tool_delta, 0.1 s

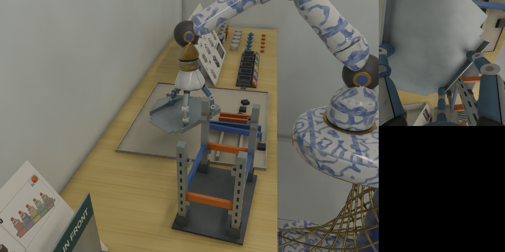R 6 586 965, 6 99 -8, 70 -10 -71, 133, tips 0 -97 136, 55 30 150, -56 32 150. Base. Camera 749, 0 55 84, 100 0 0

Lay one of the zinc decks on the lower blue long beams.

R501503467500500498509t500488492i505511498m496510498
